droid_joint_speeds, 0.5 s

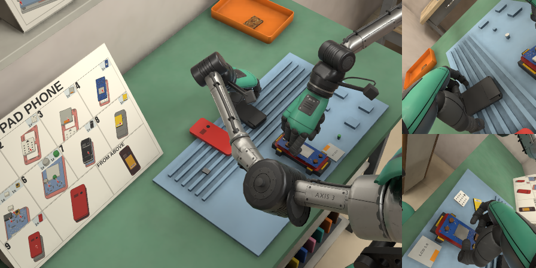R joints 77 42 -94 113 86 -46 -23, 363 14 47, 0 0 -100, 0 100 0, 20, tips 17 23 107, 17 71 107, 6 44 74, -10 40 66, -21 39 59. L joints 61 11 -53 56 80 -76 -65, 550 -4 29, 0 1 -100, 8 100 1, 52, tips 15 -1 124, 15 -91 125, 7 -44 73, -10 -40 65, -21 -39 58. Torso joints 299. Base. Camera -29 835 1180, 41 -48 -78, -77 -64 -1

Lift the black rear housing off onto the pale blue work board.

[-0.01, 0.00, 0.00, -0.01, -0.01, 0.01, 0.00, 0.79, 0.000, 0.000, 0.000, 0.000, 0.000, 0.000, 0.000, 0.000, 0.000, 0.000, 0.000, 0.000, 0.000, 0.000, 0.000, 0.00, 0.01, 0.00, 0.02, 0.00, -0.01, 0.02, 0.83, 0.000, -0.023, 0.001, 0.001, 0.023, 0.000, 0.000, 0.000, -0.008, 0.000, 0.000, -0.008, 0.001, 0.000, -0.006, 0.000, 0.000, 0.000, 0.000]
